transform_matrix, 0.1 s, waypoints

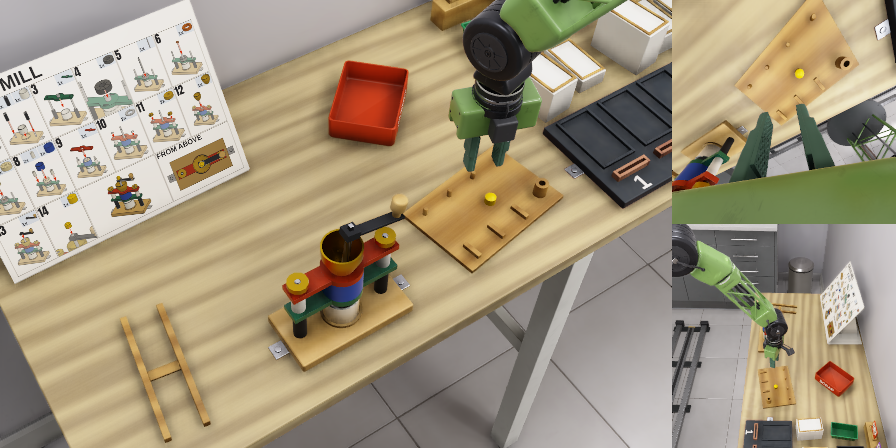R 808 -143 130, 0 0 -100, -72 -69 0, 32. Base. Camera 575 704 1099, 30 -53 -79, -87 -50 1
matrix: 0.689 -0.725 0.001 0.808 -0.725 -0.689 0.000 -0.143 0.001 0.000 -1.000 0.130; gripper: 0.032
base: 0.000 0.000 0.000

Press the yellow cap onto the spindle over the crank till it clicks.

matrix: 0.868 -0.497 -0.001 0.797 -0.497 -0.868 0.001 -0.184 -0.001 0.000 -1.000 0.070; gripper: 0.031
